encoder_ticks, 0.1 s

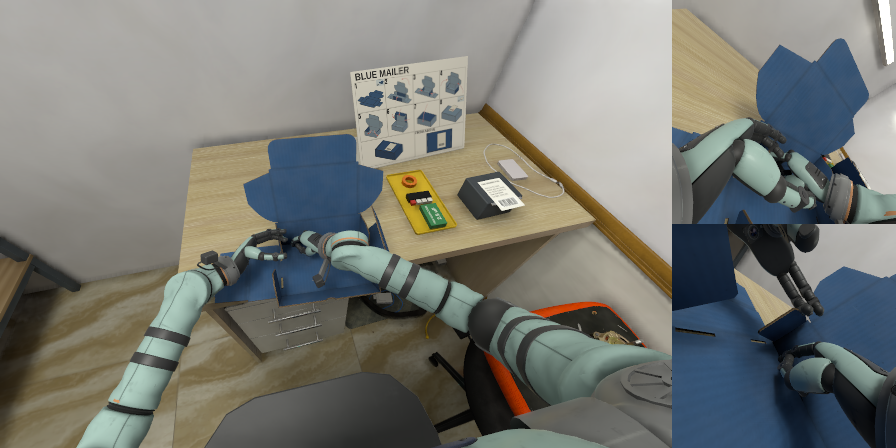R joints 30 22 -44 90 28 -52 39, 494 -32 2, 19 13 -97, 83 50 23, 0, tips 27 66 80, 27 82 105, 4 34 53. L joints 15 15 -19 90 94 -43 46, 466 24 102, -5 -100 -3, -96 4 29, 62, tips 13 2 104, 18 -81 105, 4 -65 105. Torso joints 262. Base. Head -12 47. Camera 107 -16 622, 60 -14 -79, -21 -98 2
2392,2299,1550,3071,2368,1458,2491,0,27,66,80,27,82,105,4,34,53,2215,2223,1834,3077,3122,1555,2570,62,13,2,104,18,-81,105,4,-65,105,262,0,0,2048,1912,2582

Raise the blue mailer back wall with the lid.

2412,2282,1545,3017,2380,1428,2495,0,27,66,80,16,71,106,4,34,53,2228,2223,1835,3046,3136,1547,2571,77,13,2,104,18,-81,105,-7,-95,101,260,0,0,2048,1912,2582
